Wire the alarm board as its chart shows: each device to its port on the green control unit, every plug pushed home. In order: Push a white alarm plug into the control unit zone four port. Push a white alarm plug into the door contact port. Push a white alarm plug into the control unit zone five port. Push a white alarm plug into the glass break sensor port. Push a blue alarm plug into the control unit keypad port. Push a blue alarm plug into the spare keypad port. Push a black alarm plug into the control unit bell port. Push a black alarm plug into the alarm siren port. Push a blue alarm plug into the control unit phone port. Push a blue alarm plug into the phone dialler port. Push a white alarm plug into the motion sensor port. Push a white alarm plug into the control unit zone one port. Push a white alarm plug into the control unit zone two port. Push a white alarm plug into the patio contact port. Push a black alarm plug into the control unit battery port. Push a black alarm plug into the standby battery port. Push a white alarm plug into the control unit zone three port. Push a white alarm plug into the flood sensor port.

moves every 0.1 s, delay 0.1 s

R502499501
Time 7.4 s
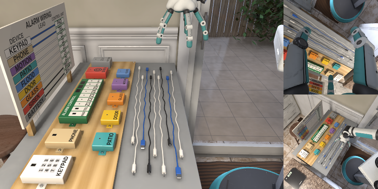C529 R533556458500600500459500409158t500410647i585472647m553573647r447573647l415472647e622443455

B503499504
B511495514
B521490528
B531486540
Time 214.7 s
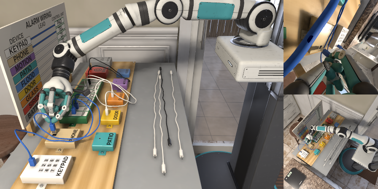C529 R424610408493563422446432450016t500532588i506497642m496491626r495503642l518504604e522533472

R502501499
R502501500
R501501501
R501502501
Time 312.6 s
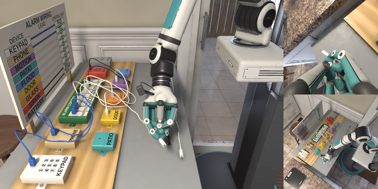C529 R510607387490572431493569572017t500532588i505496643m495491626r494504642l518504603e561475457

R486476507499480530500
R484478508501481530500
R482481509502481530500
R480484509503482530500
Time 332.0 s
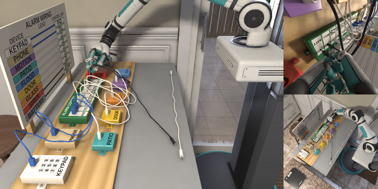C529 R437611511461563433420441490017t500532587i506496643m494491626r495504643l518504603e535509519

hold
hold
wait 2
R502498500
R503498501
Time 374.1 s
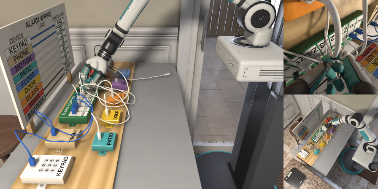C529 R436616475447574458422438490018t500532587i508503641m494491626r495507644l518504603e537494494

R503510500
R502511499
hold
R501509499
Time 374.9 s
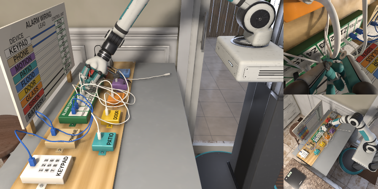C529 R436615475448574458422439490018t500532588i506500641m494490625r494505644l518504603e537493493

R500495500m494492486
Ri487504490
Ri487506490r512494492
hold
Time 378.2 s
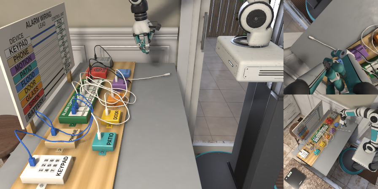C529 R506593528520598503403519513023t500532588i514496646m494490626r491511647l518504603e570466499

R528551521519500477500
R527551520517500479500
R523543516511501485500
R518532512505501491500
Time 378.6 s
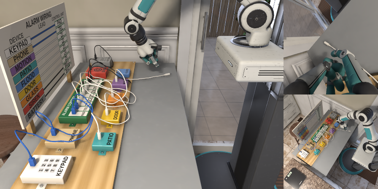C529 R519617538552582526415547523022t500532587i514496646m494490626r491511647l518504603e547484504

R511518508502501495500
R506508504
hold
R501501500
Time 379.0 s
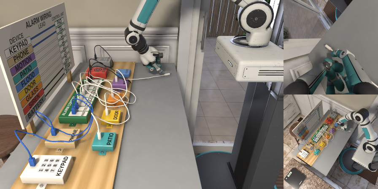C529 R522622540556579527417550525023t500532588i514496646m494490626r491511647l518504603e543488506

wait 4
R501499500
hold
hold
R503502501500501500500
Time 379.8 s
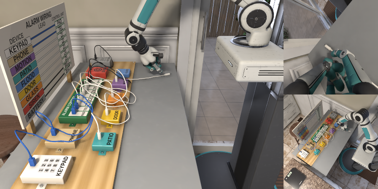C529 R522622540555579527417550525022t500532588i514496646m494490626r491511647l518504603e543489506

R506506503500502500500
R509510505500503500500
R511512507500503500500
R510510506499503500500
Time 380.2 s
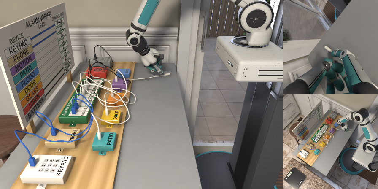C529 R524624541556579526418550527023t500532588i514496646m494490625r491511647l518504603e543490507

R507507504
R506507502
R505507501
R503506500
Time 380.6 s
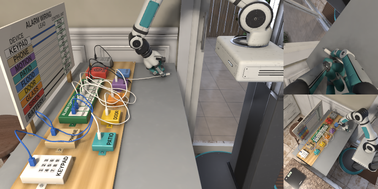C529 R528629543557579524419550529022t500532588i514496646m494490626r491511647l518504603e542493510

R501505500
R501502500
Ri502502501r502503501
Ri503503502r503504502
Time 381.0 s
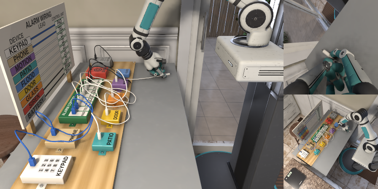C529 R528631543557579524419550529022t500532588i512494646m494490625r491510646l518504603e541493510

Ri504504502r504506502
Ri492506498r509495497
Ri484507490r512488490
Ri486506490r510489491
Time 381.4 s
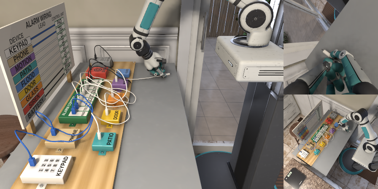C529 R528631543557579524419550529019t500532587i509497646m494490626r495508645l518504603e541493510

Ri492505493r506493494
Ri495506495r506496495
Ri495506496r506496496
hold
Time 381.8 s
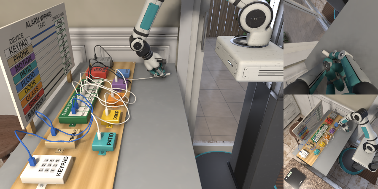C529 R528631543557579524419550529018t500532588i508497644m494490626r495506644l518504603e541494510

hold
hold
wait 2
Ri485506489r509487489
hold
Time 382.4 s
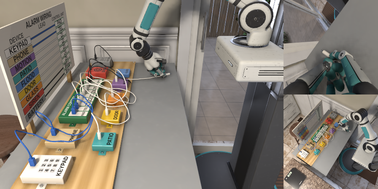C529 R528631543557579524419550529018t500532587i508497644m494490626r495507644l518504603e541494510

hold
Ri488507490r510490490
Ri489508491r511491491
hold
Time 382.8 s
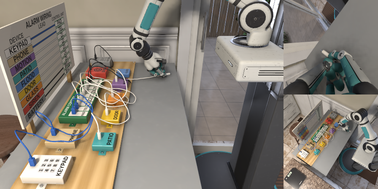C529 R528631543557579524418550529018t500532588i505495643m494490626r494504643l518504603e541494510

hold
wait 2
R497486498500500503500
R492472497498501506500
R487461498489505511500
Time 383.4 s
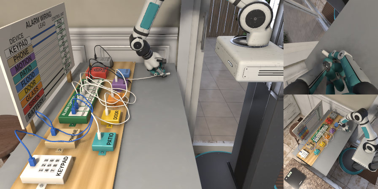C529 R527629543556580524418549529018t500532588i506495643m494490626r494504643l518504603e542491510

R483455500478509517500
R482456502473509522500
R482461503474508524500
R481466503476506527500
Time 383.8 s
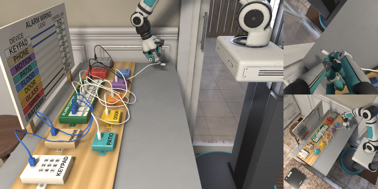C529 R519609541531594490409533526017t500532588i505496643m494490625r495504643l518504603e562475514

R479469503478504529500
R475474503481503532500
R471479503484503533500
R468485502488502534500
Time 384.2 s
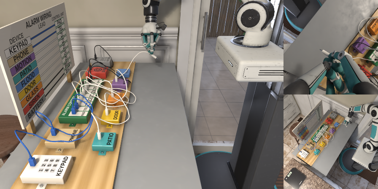C529 R509598541494593463403503525017t500532587i505496643m494490626r495504643l518504603e571471517

R464491502491502535500
R460498502496503534500
R458505501500504532500
R458517500503505529500
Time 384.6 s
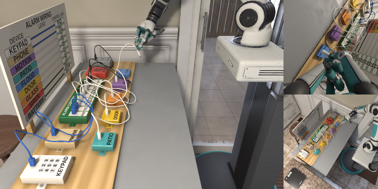C529 R491593542450573453413460530017t500532588i505496643m494490626r495504643l518504603e572473522

R460529501505506524500
R472534501504505515500
R485533500
R494522500
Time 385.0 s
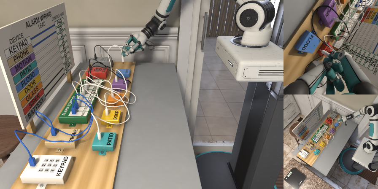C529 R473605542426554460434432532017t500532587i505496643m494490626r495504643l518504603e559487531

R498510500
hold
R500500499
hold
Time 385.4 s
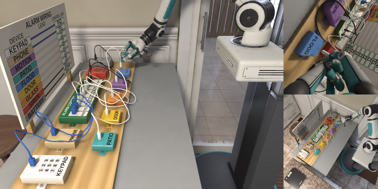C529 R472610543425553461434432533017t500532588i505496643m494490626r495504643l518504603e558489532

hold
R500502500
R499505500
R499505499
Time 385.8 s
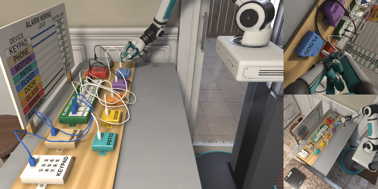C529 R472610542425553461435432533017t500532587i505496643m494490626r495504643l518504603e558489532

R500503499
R500501500
R500501500
R501502500
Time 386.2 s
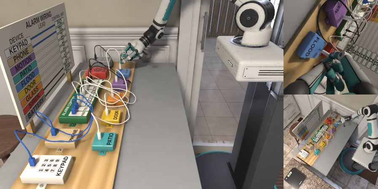C529 R471612543425553461434432533017t500532588i505496643m494490626r495504643l518504603e557491533

R502503500
R502502499503500494500
R501502499506499487500
R500501498508499484500
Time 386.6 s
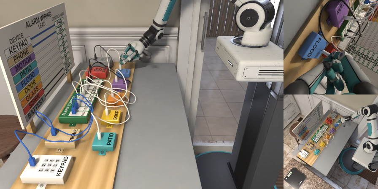C529 R471613543427557462432434532017t500532588i506497643m494490625r496504643l518504603e556490532

R500501498509500484500
R500500499506500490500
R501500500502500496500
hold
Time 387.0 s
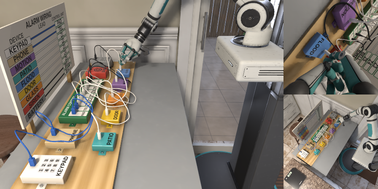C529 R471614542440574468420445524017t500532588i507498643m494490626r497505643l518504603e556486526

hold
hold
R502503500
R502505500
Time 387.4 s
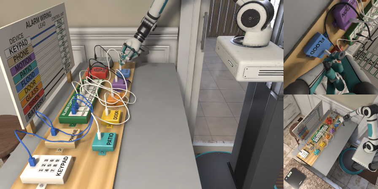C529 R471614543441574468419446524017t500532588i507498643m494490625r497505643l518504603e556486526

R502507500
R503509499
R503510499
R502509499
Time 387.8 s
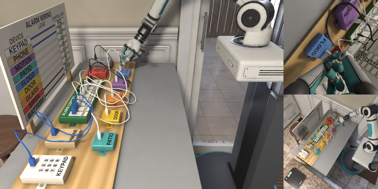C529 R472616543441574468420446524018t500532588i508500644m494490626r498508644l518504603e556486526

R502509499r507487490
R502509499i485503490
hold
R502504498
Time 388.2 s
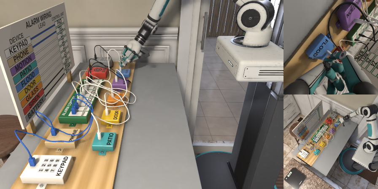C529 R472617543440574468420446524018t500532588i509500644m494490625r498508643l518504603e555488527

R501501498
R500497498
R500495498
R500493498
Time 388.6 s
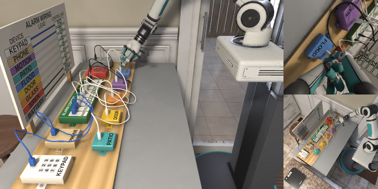C529 R471617543441574468419446524017t500532587i506497643m494490626r496505643l518504603e555487527

R501494499
Rr512491490
Ri490507492
hold
Ri507498502r497504500
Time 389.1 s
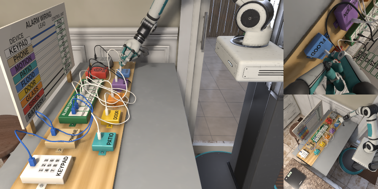C529 R471615543441574468419446524017t500532588i505496643m494490625r494504643l518504603e556486526

Ri508497501r495506501
Rr495506500
Ri508498503r495507503
Ri504500503r499504503
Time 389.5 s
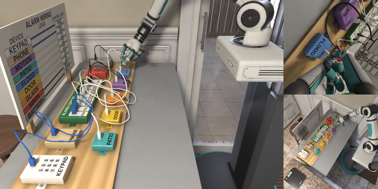C529 R471615543441574468419446524021t500532587i511494643m494490626r491508643l518504603e556486526

Ri501502502r501502503
Ri499502501
Rr502499501
hold
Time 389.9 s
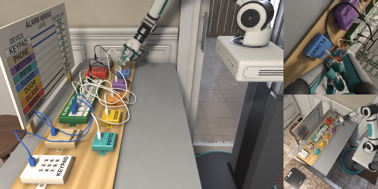C529 R471615543441574468419446524023t500532588i514495646m494490625r491512647l518504603e556486526

hold
R509490504500502500500
R517479507501503501500
R519462506502503503500
R516447502504502505500
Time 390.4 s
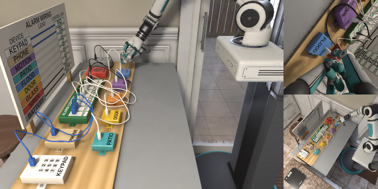C529 R476609545439574471421445526022t500532587i514495646m494490626r492511647l518504603e563479523

R514440499505502506500
R512441498506501506500
R509451499505500506500
R506464499504500505500
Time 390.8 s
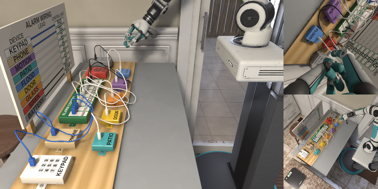C529 R481586545433571478426437524022t500532588i514495646m494490626r492511647l518504603e576467514

R504479500
R502490500501500501500
R501496500
hold
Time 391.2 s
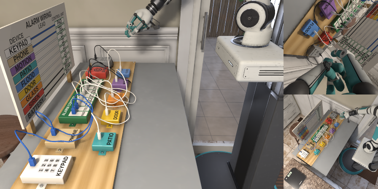C529 R482576545430568481429433522022t500532587i514495646m494490626r492511647l518504603e582463509

hold
R509494490t500484536m506509512l496500514
R519488478500499500500t500456556i503499500m517524521r498503500l471492540
R531482465501498501500t500451552i506498500m518525518r496506500l470492535
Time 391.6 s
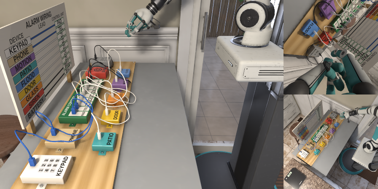C529 R484575543429568481429433522021t500532593i514495646m495492629r492511647l518503607e584462507

R537478458501497502500t500458531i509497500m515520510r494508500l467495521
R533480462501497502500t500472513i510497500m508514503r494509500l478498506
R524486471501498501500t500478505i511497500m507511501r493509500l484498502
R514492483t500484503i511496500m507510500r493510500l486498501
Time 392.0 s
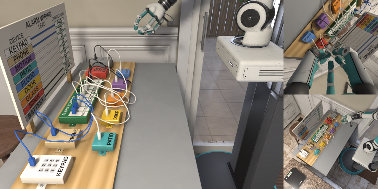C529 R498566527428567480430431518026t500483643i522493646m514518647r486518647l481491645e601456492

R506496493500499500500t500486502i512496501m507510500r493510500l488498501
R502499499t500488501i512496501m507510500r493510500l488497501
Rt500487500i511496500m507510499r493510500l489497500
Rt500487500i511497500m507509500r493510500l489496500
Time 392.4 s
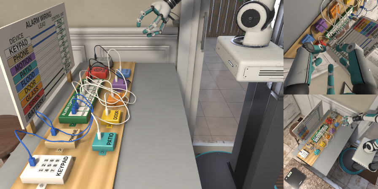C529 R502564522428567479430430517061t500462646i537488647m523532647r477531647l463488647e606456488

Rt500488500i511497500m507509500r493509500l489497500
Rt500489500i511497500m507509500r493509500l489496500
Rt500491500i509497500m505508500r494508500l491497500
hold
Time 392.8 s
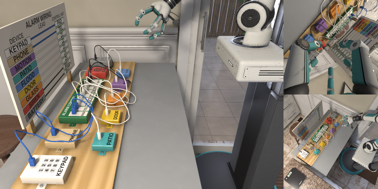C529 R501564522428567479430430517090t500446646i550484647m531542647r469543647l450484647e606456488

hold
Rm501501500
Rl499500500
hold
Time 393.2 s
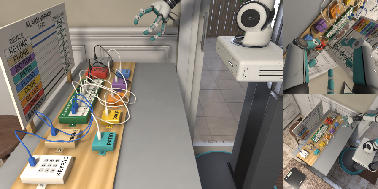C529 R501564522428567479430430517098t500443646i554483647m533546647r466546647l446482647e606456488

hold
hold
hold
hold
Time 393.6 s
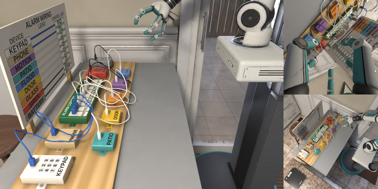C529 R501564522428567479430430517098t500443646i554483647m533546647r466546647l446482647e606456488

hold
hold
hold
hold
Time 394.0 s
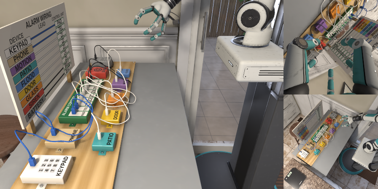C529 R501564522428567479430430517098t500443646i554483647m533546647r466546647l446482647e606456488

done
